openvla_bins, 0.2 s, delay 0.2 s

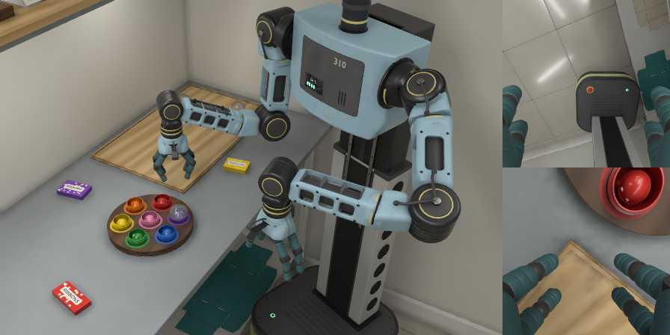R -221 14 1633, -2 81 59, -98 11 -18, 49, tips 19 -32 131, 19 33 131, -19 33 131, -19 -33 130. L 52 198 1276, -2 80 60, -64 -47 61, 112, tips 19 66 131, 19 -66 131, -19 -66 131, -19 66 131. Base. Camera 1051, 2 -80 -59

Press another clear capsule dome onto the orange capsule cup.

123 108 155 128 128 128 114 128 128 128 128 128 128 128 128 128 128 128 128 128 128 128 128 128 128 255 128 128 128 128 128 128 128 128 128 128 128 128 128 128 128
